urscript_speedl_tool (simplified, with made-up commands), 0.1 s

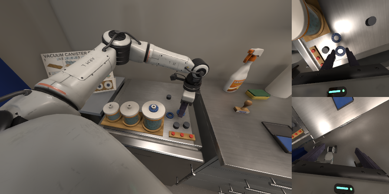R 442 233 -25, 0 100 0, 69 0 -72, 128. L 199 426 351, 0 100 0, 41 0 91, 45. Base. Head 40 42. Camera 478, 0 67 74, 100 0 0

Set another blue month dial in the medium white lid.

right: speedl(in_tool([0.000, 0.000, 0.000, 0.00, 0.00, 0.00]), a=5)
right: rq_move(0)
left: speedl(in_tool([0.079, -0.041, -0.203, 0.00, 0.00, 0.00]), a=5)
left: rq_move(180)
set_base([0.000, 0.000, 0.00])
set_head([0.00, 0.00])
